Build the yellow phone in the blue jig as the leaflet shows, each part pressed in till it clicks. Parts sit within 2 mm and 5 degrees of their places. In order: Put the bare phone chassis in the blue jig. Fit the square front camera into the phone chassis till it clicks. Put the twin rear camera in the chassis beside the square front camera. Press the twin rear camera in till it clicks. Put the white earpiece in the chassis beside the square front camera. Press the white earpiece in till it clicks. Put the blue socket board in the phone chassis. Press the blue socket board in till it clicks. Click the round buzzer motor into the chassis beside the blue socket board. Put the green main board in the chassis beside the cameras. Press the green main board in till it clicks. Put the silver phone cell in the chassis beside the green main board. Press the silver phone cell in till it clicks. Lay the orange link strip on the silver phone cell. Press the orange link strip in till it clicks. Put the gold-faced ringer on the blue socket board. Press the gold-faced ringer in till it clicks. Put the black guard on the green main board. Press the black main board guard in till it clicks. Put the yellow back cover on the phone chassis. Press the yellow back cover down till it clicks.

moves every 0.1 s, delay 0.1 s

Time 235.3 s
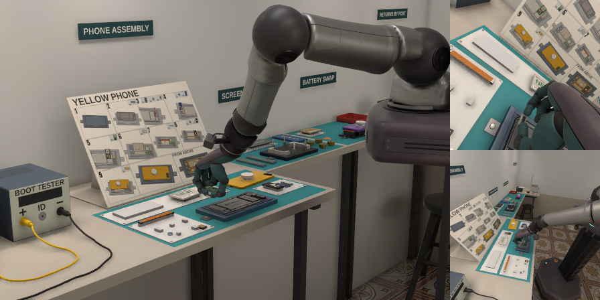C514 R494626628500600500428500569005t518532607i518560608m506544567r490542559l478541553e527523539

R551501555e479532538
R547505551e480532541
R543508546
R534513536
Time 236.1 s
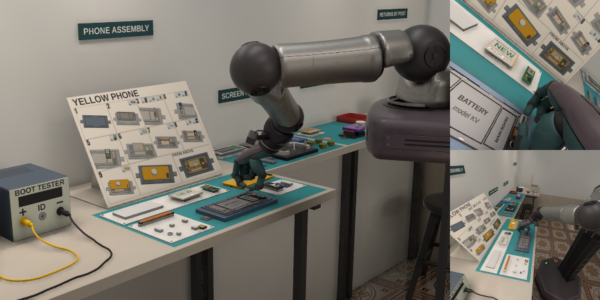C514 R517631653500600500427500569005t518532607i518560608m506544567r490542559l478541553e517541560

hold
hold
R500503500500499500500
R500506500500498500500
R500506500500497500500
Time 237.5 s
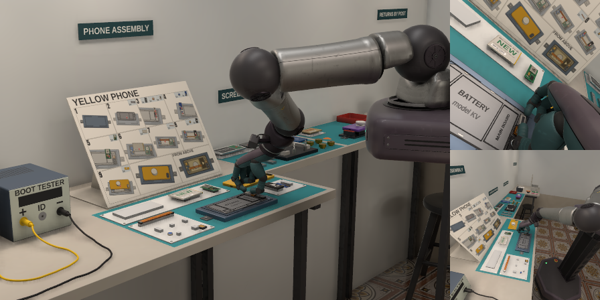C514 R517633653500600500426500567007t518530606i518561608m506544567r490542559l478541553e517544561

hold
R502496501500502500500
R502492501500503500500t500499501
Ri500501500m500500501r500500501l500500501
R502495500500502500500t499501500m500500504r500500502l500499502
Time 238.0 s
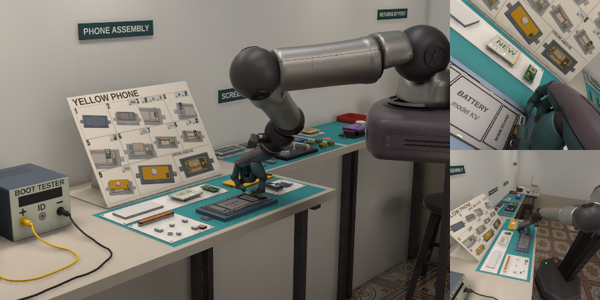C514 R517632653500600500427500568010t518528607i518564609m506544567r490542559l478541553e517543561

R501498500i499501499m500500505l501498503
Rm500500505r500500502l501499503
Rr500500502l501499503
Rt500501500i500499500m500500502r500500502l500500502
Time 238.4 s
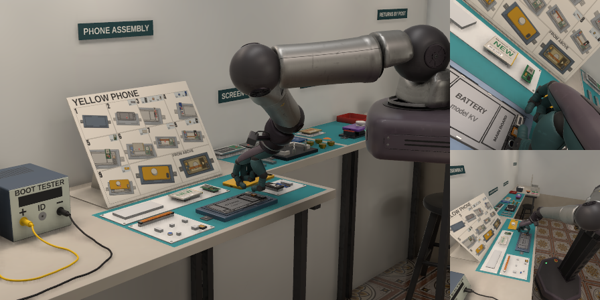C514 R517631653500600500428500569010t517529607i517565608m506543572r490542562l479539556e517541561

Rt500505500i500495500m500500502r500499504l500500502
R501500501500498500500
R501500500500497500500i501495500r500499502
R501501500500495500500i501495500
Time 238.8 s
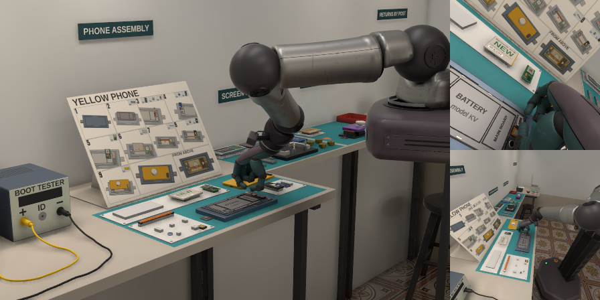C514 R517631653500600500427500568004t517533607i518561608m506543574r490541566l479539559e517541561

R500501500500495501500t500501500i501495500
R500501501500495501500t500502500i500495500
R500502501500495500500t500503500i500495500
R501502500500494500500t500503500i500495500
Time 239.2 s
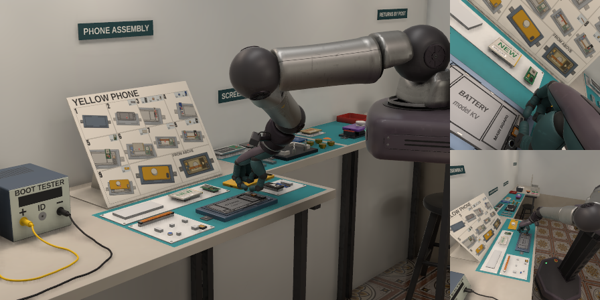C514 R517631653500600501424500565000t517535607i519555608m506543574r490540566l479539559e517543561

R501502500500494500500t500503499
R501503500t500503499
R501504501t500504499
Rt500504500
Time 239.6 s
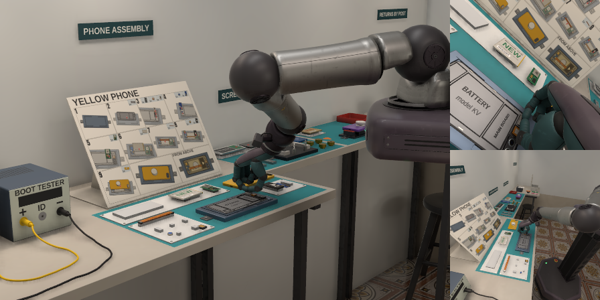C514 R517632653500600501420500560000t517538606i519552608m506543574r490540566l479539559e517545562

R501503500499501500500t500504500
R502502500499507500500t500501499i500498499m500500499r500500499
R502502500500512500500t502507495i502492495m500500497r500500498l500500498
R502502500500512500500t502513491i503487491r500500497l501500497
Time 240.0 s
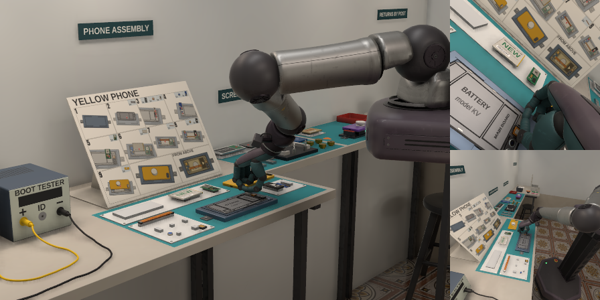C514 R517633653500600500422500562000t517540606i519551607m506543574r490540566l479539559e517545563

R502502500t503516490i504485490m500500497r500500497
R502504500i503485490m500500497r500500497l501501497
R501506500m500500497r500500497
R501510500m500500497r500500497l500501498
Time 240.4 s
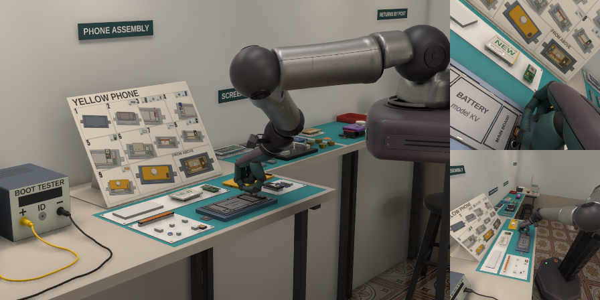C514 R517633653500600500428500569000t518540606i520550607m506543570r490540562l479540555e517543561

R501513500m500500497r500500497l500500498
R501515500m500500497l500500498
R501516499m500500497r500501497l500501498
R501516499i503486491m500500497
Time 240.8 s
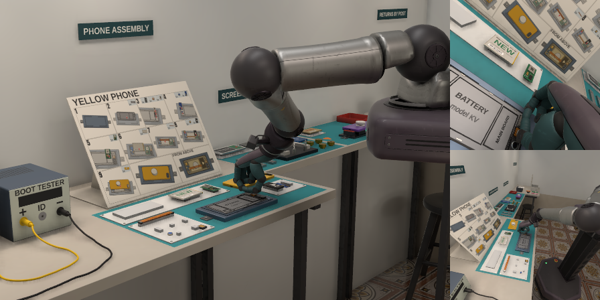C514 R517633653499600501428499569000t518540605i520550606m506544566r490540559l479540553e517543561

R501516499m500501498l500501499
Rm500501498r500501499l500501499
Rm500501499
Rr500501499
Rr499501499
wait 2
R502507499t502514494i502489494m500500501r500500501
R502500498t501505498i500499499m500498503r500500503l500499501
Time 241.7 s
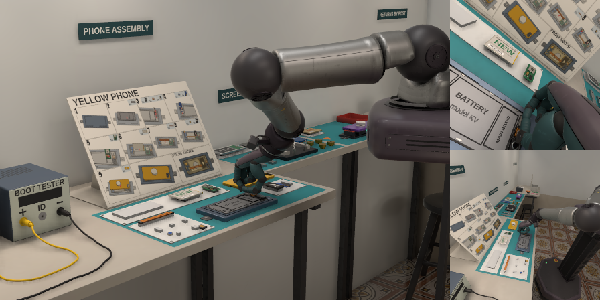C514 R516634653499600501428498569000t518539604i520550605m506545563r490542556l478542551e517544562

R502495498t500494502i498510502m500500506r500498508l501499504
R502491498t500490502i498514502m500499506r500499506l501498505
R501488500t500490502i498513502m500500505r500499503
R502488500i499507501m500500502r500500502
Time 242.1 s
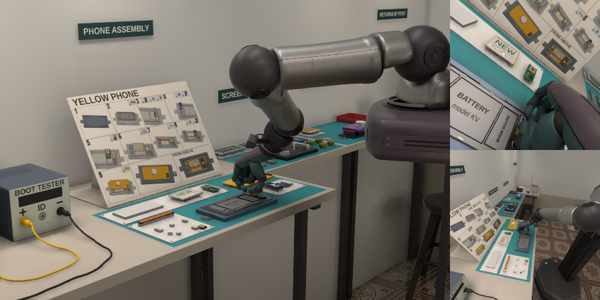C514 R517632653500600500428500569004t518533606i518561607m507544569r490541563l479540555e517542561

R501492500m500500504r500500502l500500502
hold
R501498501r500500502l500500502
Rl500500502
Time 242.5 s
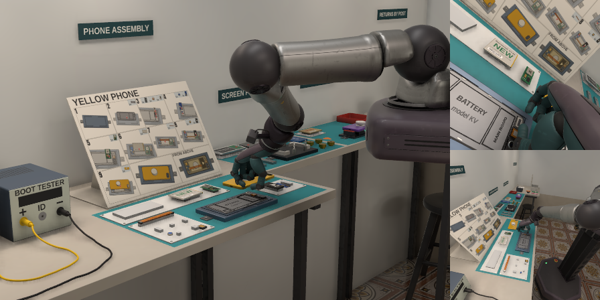C514 R517630653500600500428500569009t518530606i518565608m507543573r490541565l478540557e517540561

Rr500499501
hold
R502499501t499493500i499506500l501499501
R507493507t497487501i498513500
R514488515t498487501
R525486529
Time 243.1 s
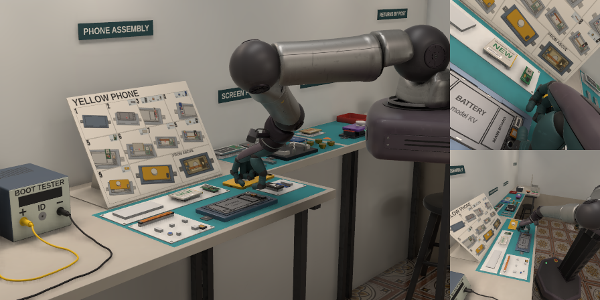C514 R517629653500600500428500569019t517523606i517571608m507543574r490540566l479539560e517540561

R535489540
R543495550i500501500
R546502554
R545509551e502526566
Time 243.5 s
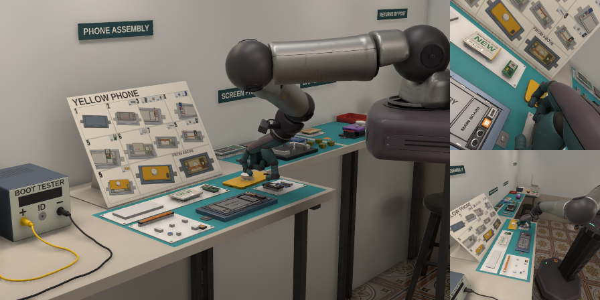C514 R526626664500600500428500569030t516516607i516578608m507543574r490540566l479539560e515541573

R540514546e506526560
R531519534e508527545
R522520523
R512516512
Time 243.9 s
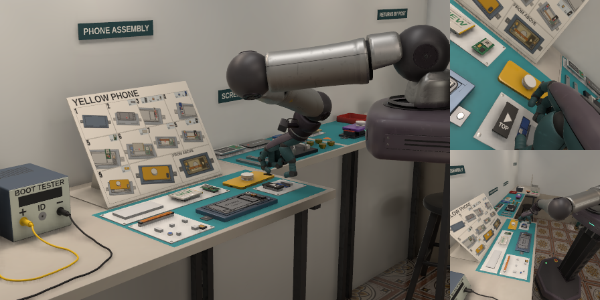C514 R538629679500600500428500569030t516515607i516578608m507543574r490540566l479539560e516549593

hold
hold
hold
R501500500
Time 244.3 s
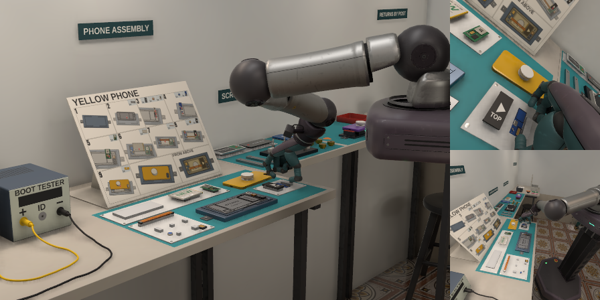C514 R541633682500600500428500569030t516515607i516578608m507543574r490540566l479539560e517553597

hold
R501501500
R500505500
R500510500
R500512500
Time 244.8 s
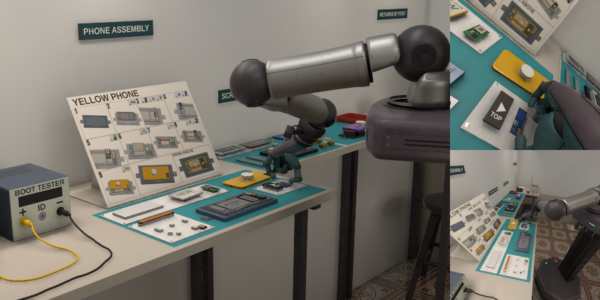C514 R541634682500600500428500569030t516515607i516578608m507543574r490540566l479539560e517553597

R501511499500499500500
R501508499
hold
hold
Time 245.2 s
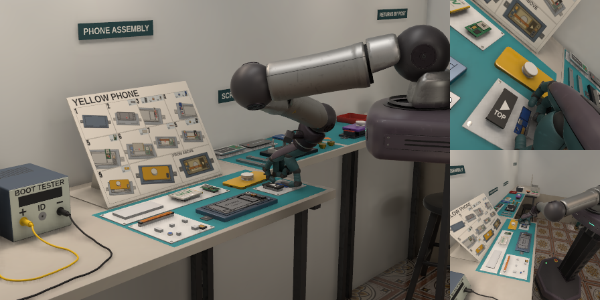C514 R541637682500600500427500569030t516516607i516579607m507543574r490540566l479539560e517555598

R501503500
hold
hold
R501502500
R501501500
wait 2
Rt501504499i501495500
Rt501505499
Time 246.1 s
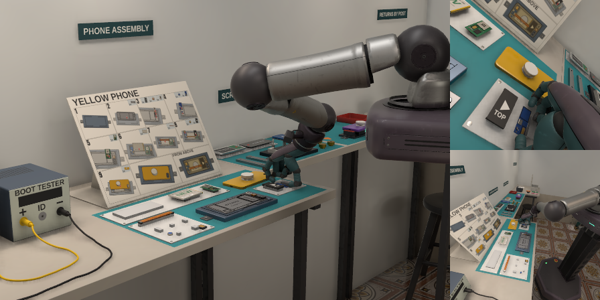C514 R541637682500600500427500568030t516516607i516578607m507543574r490540566l479539560e517555598

Ri501495500
Rt500504500i500495500
Rt500501500i500498500l500500499
Rt500503499i500496499m500500497r500500497l500500498
Rl501500497
Rt500504499m500500497r500500497
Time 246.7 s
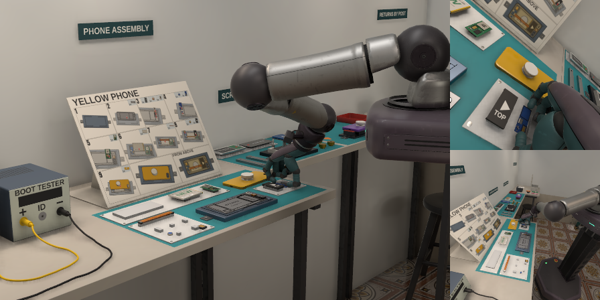C514 R541637682500600500427500568025t516519607i516574607m507543573r490540565l479539559e517555598

Rm500500497r500500497l501501497
Rm500500497r500500497
Rm500500497r500500497l500500498
Rm500500497r500501497l500500498
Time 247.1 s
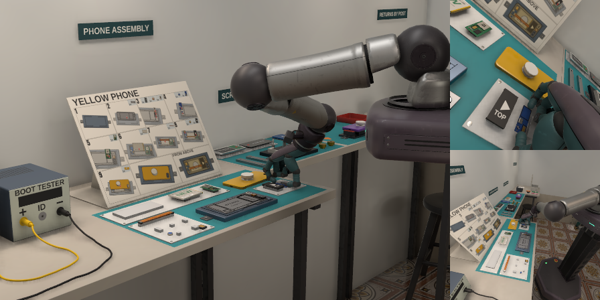C514 R541637682500600500427500568025t516519607i516575607m507543569r490540561l479540555e517555598

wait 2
R501500500m500501498r500501499l500501499
R501499500
R501498500
R501496500r500501499l500501499
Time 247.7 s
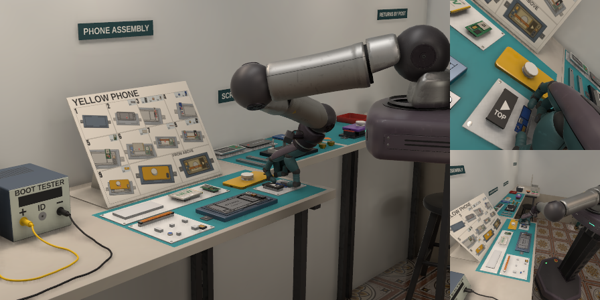C514 R541637682500600500427500568026t516519607i516575607m507544565r490541558l478540553e517555598

R501494500
R501493500
R501492499
R501492499
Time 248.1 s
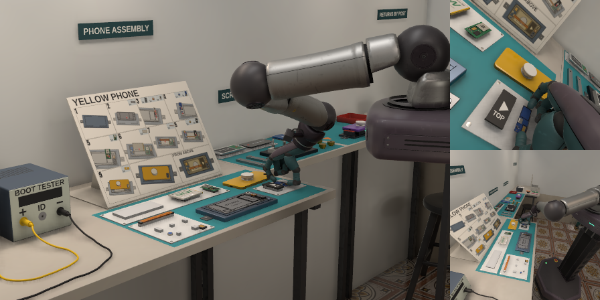C514 R541636682500600500427500568026t516519607i516575607m507544564r490542557l478541552e517554598

hold
R501496500
hold
hold
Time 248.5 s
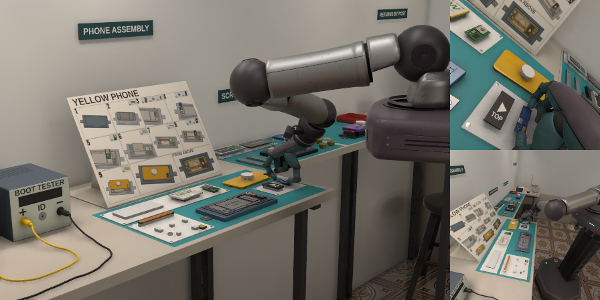C514 R541634682500600500427500568026t516519607i516575607m507544564r490542557l478541552e517553597

hold
hold
hold
hold
R500499499
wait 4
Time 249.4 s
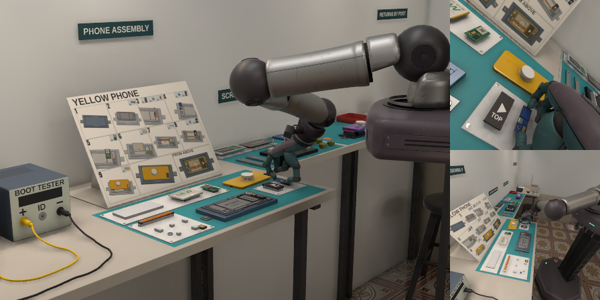C514 R541633681500600500427500568026t516519607i516575607m507544564r490542557l478541552e517552597

R501499500
R500497499
R498492496
R493486490
R484482478
R475481466499500501500e492479456
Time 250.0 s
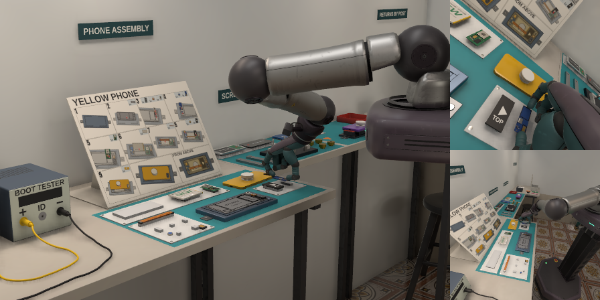C514 R539631680500600500427500568026t516519607i516575607m507544564r490542557l478541552e516551596

R465483455e494477443
R460487448e497474434
R457491443498500501500e502475432
R456495441e506472430
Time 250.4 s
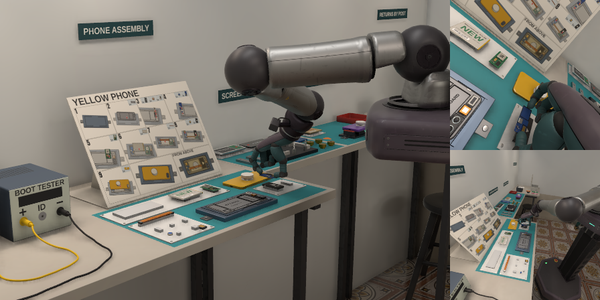C514 R529626666499600500427500568026t516519607i516575607m507544564r490542557l478541552e514544581

R456498441498500501500e511475433
R455500441498500502500
R456502441
R456505442498500502500
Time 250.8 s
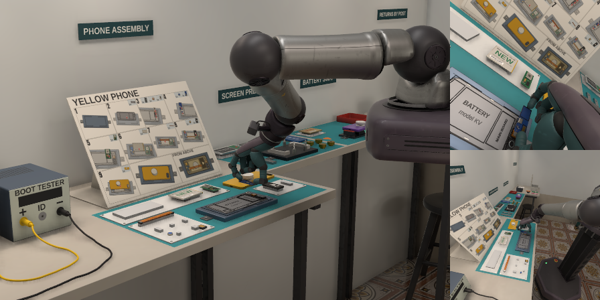C514 R514625648498600498427500568026t516519607i516575607m507544564r490542557l478541552e517536559

R459508446
R464511452
R472513463499500501500
R480514473
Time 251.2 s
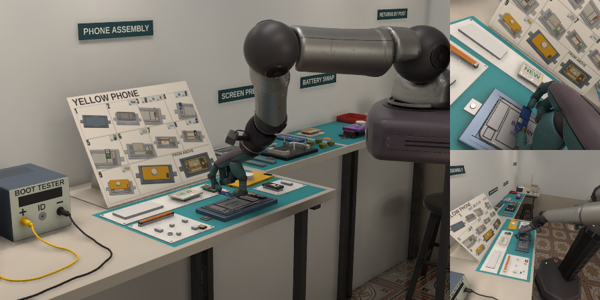C514 R502628631497600496427500568026t516519607i516575607m507544564r490542557l478541552e523530544

R489511485
hold
R499502498
hold
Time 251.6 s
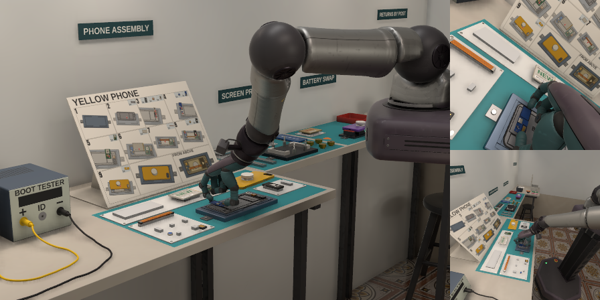C514 R498631626496600496427500569026t516519607i516575607m507544564r490542557l478541552e525530539

hold
hold
R500504500
R500507500499499501500
hold
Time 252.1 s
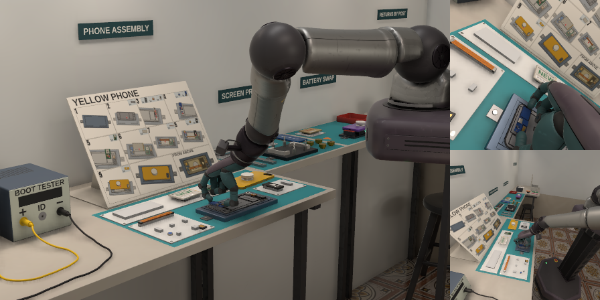C514 R497632625496600496427500569026t516519607i516575607m507544564r490542557l478541552e525531539

R501504501
hold
Rt500504499i500498500
Ri500498500
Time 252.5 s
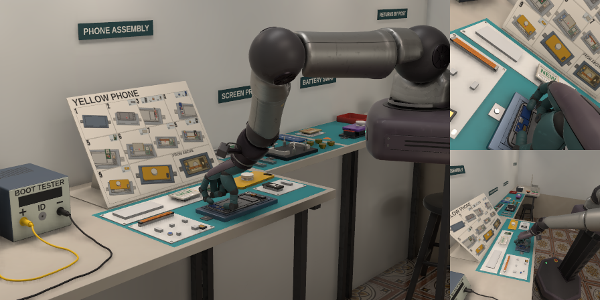C514 R497633625495600495427500568022t516520606i517571606m507544564r490542557l478541552e525533539

hold
R500500501500501500500t501505499i500498500
R500499501500502500500t501504499
R500499501500504500500
